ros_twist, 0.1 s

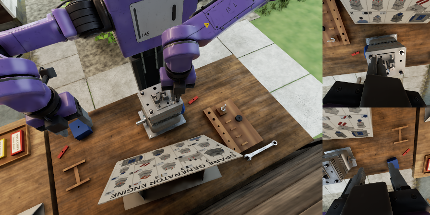R 390 -383 1125, 0 0 -100, -1 -100 0, 60. L 403 -70 1084, -1 -1 -100, -33 -94 1, 5. Base. Camera 643 -215 1539, -43 16 -89, 42 91 -4

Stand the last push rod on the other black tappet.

right_twist: {linear: {x: 0.000, y: 0.000, z: 0.000}, angular: {x: 0.00, y: 0.00, z: 0.00}}
right_gripper: {position: 0.060}
left_twist: {linear: {x: -0.030, y: -0.022, z: -0.019}, angular: {x: 0.02, y: 0.00, z: 0.31}}
left_gripper: {position: 0.005}
cmd_vel: {linear: {x: 0.000, y: 0.000}, angular: {z: 0.00}}
